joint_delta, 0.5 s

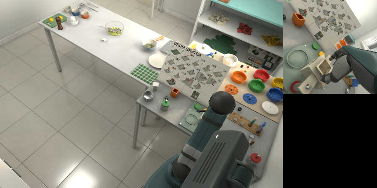R joints 77 28 123 -8 -11, 182 -499 1002, -11 -5 -99, 37 -93 1, 39, tips 15 10 124, 15 84 125, 6 44 74. Torso joints 734. Base. Camera 3 425 2150, 41 -48 -78, -69 -72 7

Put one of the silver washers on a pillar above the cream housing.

R571597332572544500t500500500i500500500m500500500 B500500500
